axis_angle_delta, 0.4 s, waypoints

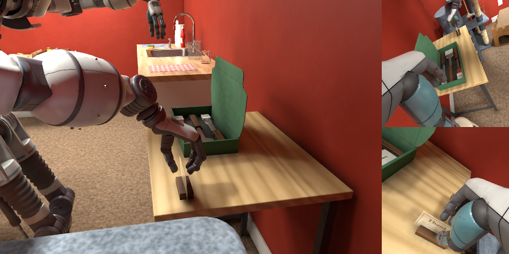R 555 -354 84, 0 0 -100, 100 1 0, 23, tips 22 36 153, 30 80 155, 6 80 155. L 547 497 381, 0 0 -100, -26 96 0, 93, tips 22 -1 153, 30 -115 155, 5 -115 155. Base. Camera 459 -1064 502, 16 91 -38, 98 -17 -1

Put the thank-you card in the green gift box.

right position: 0.0 0.0 -0.7; rotation: 0.72 0.07 -0.69 0.1; gripper: 2.3; thumb: 0.0 0.1 0.0; index: 0.0 -0.1 0.0; middle: 0.0 -0.1 0.0
left position: 0.0 0.0 0.0; gripper: 9.3; thumb: 0.0 0.0 0.0; index: 0.0 0.0 0.0; middle: 0.0 -0.1 0.0
base: 0.0 0.0 0.0
